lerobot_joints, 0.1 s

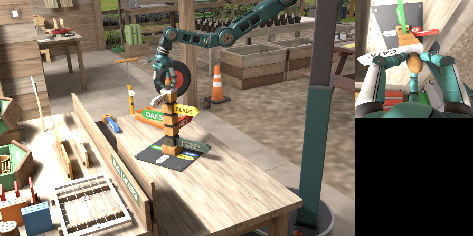R joints -33 53 52 1 -77 168, 574 306 380, -10 -19 -98, -72 -66 21, 35, tips 0 -25 153, 23 13 153, -23 13 153. Torso joints 825. Base. Camera -121 1880 892, 36 -86 -38, -93 -37 -5
{"j1.pos": -33.0, "j2.pos": 53.5, "j3.pos": 51.6, "j4.pos": 1.4, "j5.pos": -76.9, "j6.pos": 168.5, "grip.pos": 24, "thumb_x.pos": 0.0, "thumb_y.pos": -24.7, "thumb_z.pos": 152.8, "index_x.pos": 22.6, "index_y.pos": 13.0, "index_z.pos": 152.6, "middle_x.pos": -23.3, "middle_y.pos": 13.4, "middle_z.pos": 153.0, "t1.pos": 825.4, "forward.pos": 0.0, "left.pos": 0.0, "turn_left.pos": 0.0}

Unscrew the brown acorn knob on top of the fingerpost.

{"j1.pos": -32.9, "j2.pos": 53.5, "j3.pos": 51.5, "j4.pos": 2.0, "j5.pos": -76.9, "j6.pos": 167.4, "grip.pos": 12, "thumb_x.pos": 0.0, "thumb_y.pos": -17.7, "thumb_z.pos": 149.8, "index_x.pos": 13.6, "index_y.pos": 8.0, "index_z.pos": 148.6, "middle_x.pos": -12.3, "middle_y.pos": 7.4, "middle_z.pos": 148.0, "t1.pos": 825.4, "forward.pos": 0.0, "left.pos": 0.0, "turn_left.pos": 0.0}
